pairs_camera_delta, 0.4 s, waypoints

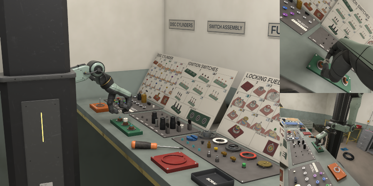R -92 100 1728, 1 98 22, 90 -10 42, 6, tips 23 37 129, 24 72 131, 8 53 78, -13 50 69. Base. Camera 1347, -1 -98 -22

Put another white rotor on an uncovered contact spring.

position x=+0 y=+2 z=+0 rotation rx=+0.1 ry=-0.2 rz=+0.5 grip=-6 thumb thumb_x=+0 thumb_y=+3 thumb_z=-1 index index_x=+1 index_y=-3 index_z=-1 middle middle_x=+0 middle_y=+0 middle_z=+0 ring ring_x=+0 ring_y=+0 ring_z=+0 | base forward=+0 left=+0 turn_left=+0.0
